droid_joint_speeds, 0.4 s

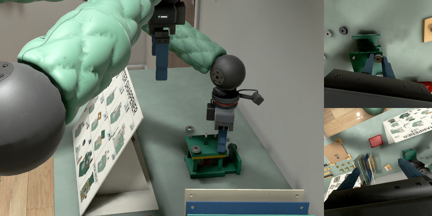R joints 100 37 -85 107 -79 99 -109, 722 -85 443, 0 0 -100, 0 100 0, 110. L joints 87 31 -104 79 90 -73 -142, 912 165 98, 0 0 -100, -17 -98 0, 23. Torso joints 741. Camera 646 -1041 845, 8 88 -46, 100 -7 2

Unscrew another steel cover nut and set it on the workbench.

[-0.01, 0.00, 0.00, 0.00, -0.01, -0.01, 0.00, 0.00, -0.01, 0.00, 0.00, 0.01, -0.01, 0.01, 2.05, 0.86, 0.007]
